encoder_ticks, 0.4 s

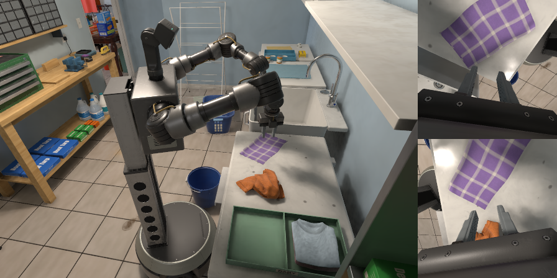R joints 112 11 -117 92 -61 21 88, 549 -79 1005, 1 9 -100, 100 -9 0, 38. L joints 109 13 -113 88 -67 21 71, 564 102 1005, -1 -9 -100, -100 8 0, 39. Torso joints 745. Base. Camera 142 -1031 1713, 9 81 -58, 99 -15 -4
3324,2168,720,3100,1352,2287,3049,38,3291,2196,760,3051,1288,2288,2859,39,745,0,0,2048

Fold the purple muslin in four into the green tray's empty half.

3302,2138,700,3034,1373,2311,2956,38,3263,2195,778,3065,1296,2245,2946,39,745,0,0,2048
